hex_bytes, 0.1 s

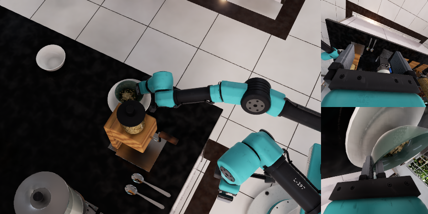R -151 1600 802, -56 80 20, -80 -47 -37, 9. L 158 1158 274, 0 100 0, -32 0 -95, 94. Camera 1648, -3 91 41, 100 4 0

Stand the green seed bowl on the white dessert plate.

8018018008067FE7FD873800800800800800800000
